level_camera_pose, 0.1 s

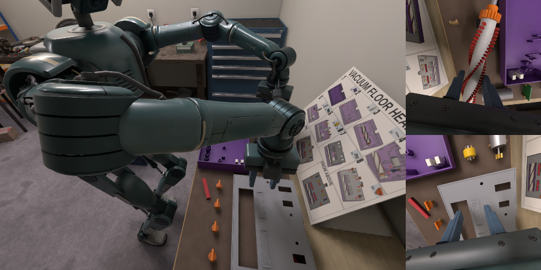R 140 415 273, 0 100 0, 99 0 -14, 42. L 238 413 574, 0 100 0, -87 0 50, 35. Base. Camera 507, -3 66 75, 100 4 0
R535604318500600500599500486042 L560603393500600500413500550035 B500500500

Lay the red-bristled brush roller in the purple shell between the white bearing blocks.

L554602392500600500435500576031
